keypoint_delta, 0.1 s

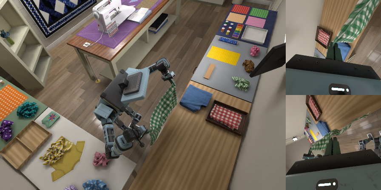R -47 1158 458, 58 71 40, -57 71 -42, 2. L 192 1157 890, 53 71 -47, -66 69 30, 2. Base. Camera 1576, -6 82 56, 100 8 0

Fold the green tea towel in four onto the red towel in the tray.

R493506497498503498503497502 L494506499502497499497503501
